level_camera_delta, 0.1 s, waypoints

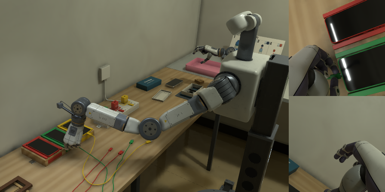R 406 671 2024, -66 70 27, -65 -71 27, 69, tips 15 5 124, 23 88 126, 6 89 125, -10 40 66, -22 40 59. L -297 860 1206, 1 87 49, 36 -46 81, 0, tips 10 -37 107, 19 -55 108, 7 -45 63, -10 -43 56, -22 -42 51. Base. Camera 894, 2 44 90, 100 -5 0

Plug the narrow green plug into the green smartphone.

R497503502500500500499t499501500m500501500r500500500l500500500 L498500504501501501501t500501500i500501500m500500501r500500500l501500501 B500500499
